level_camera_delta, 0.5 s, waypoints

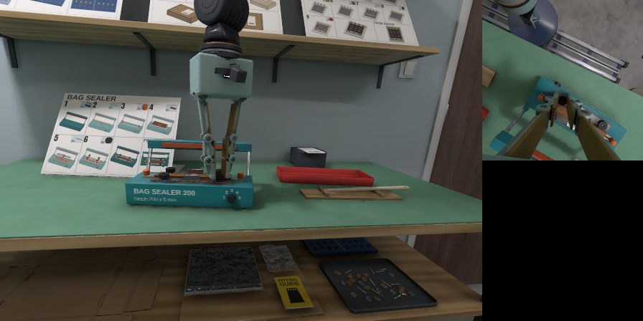R -48 140 518, 0 100 0, -91 0 -42, 22. Base. Camera 237, 1 23 97, 100 -4 0

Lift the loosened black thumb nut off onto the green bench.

R500497500500459500494 B500500500
